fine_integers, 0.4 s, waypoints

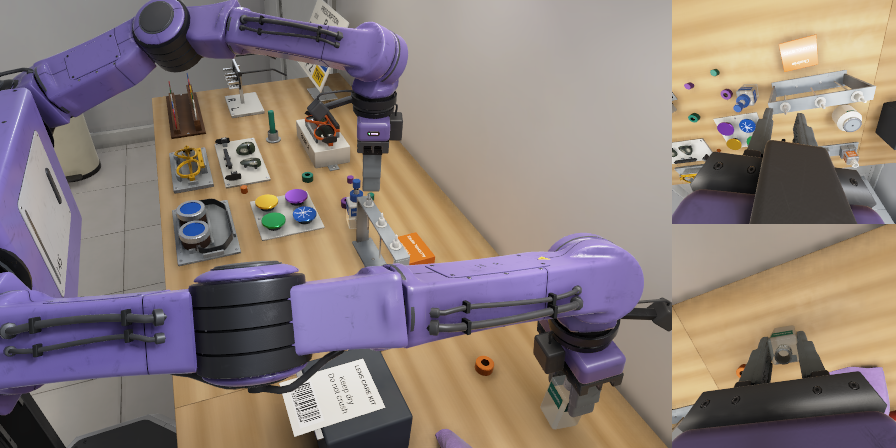R 706 -394 70, 19 -3 -98, -17 -99 0, 36. L 609 18 163, 0 -1 -100, -39 -92 1, 31. Base. Camera 308 -641 626, 27 74 -61, 94 -35 -1
70589,-39409,6964,30982,-2657,3008,3607,60859,1802,16312,30728,-6226,-20,3131,0,0,0

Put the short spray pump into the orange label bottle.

66745,-34920,13406,30992,-2517,3040,3201,60814,1810,16346,30727,-6226,-11,3130,-1,0,3
